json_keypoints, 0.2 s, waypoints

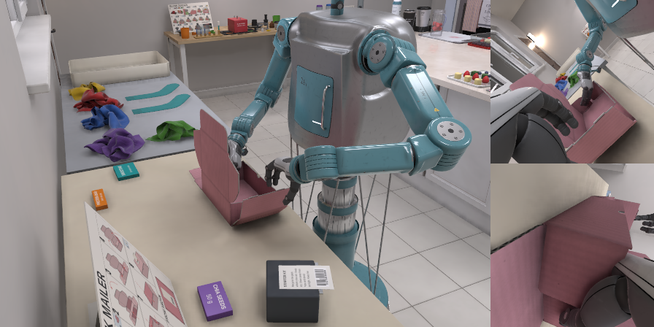R 431 -104 36, 84 0 -54, 1 100 1, 0, tips 11 37 124, 23 49 124, 5 50 124. L 399 265 163, 9 -34 -93, 0 94 -35, 52, tips 15 -14 124, 21 -80 125, 4 -81 125. Base. Camera 890 1107 718, -38 -81 -44, -90 44 -3
{"right": {"points": [330.2, -103.6, 100.6, 431.3, -113.7, 36.0, 431.4, -93.7, 36.2], "thumb": [10.7, 37.3, 123.9], "index": [22.5, 48.6, 123.9], "middle": [4.7, 50.3, 123.7]}, "left": {"points": [387.5, 306.3, 274.7, 398.5, 298.7, 150.1, 398.7, 231.2, 175.0], "thumb": [15.0, -13.5, 124.2], "index": [21.2, -80.2, 125.3], "middle": [3.7, -80.7, 125.4]}, "base": [0.0, 0.0, 0.000]}

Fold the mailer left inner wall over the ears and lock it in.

{"right": {"points": [327.8, -104.3, 88.6, 430.2, -114.6, 26.0, 430.2, -94.6, 26.0], "thumb": [18.0, 65.8, 111.5], "index": [19.0, 34.5, 116.4], "middle": [4.5, 45.0, 120.3]}, "left": {"points": [392.0, 319.6, 271.3, 404.8, 308.1, 147.2, 404.5, 241.2, 174.4], "thumb": [15.1, -13.3, 124.1], "index": [21.2, -80.6, 125.1], "middle": [4.3, -80.5, 125.9]}, "base": [-0.1, 0.0, 0.000]}
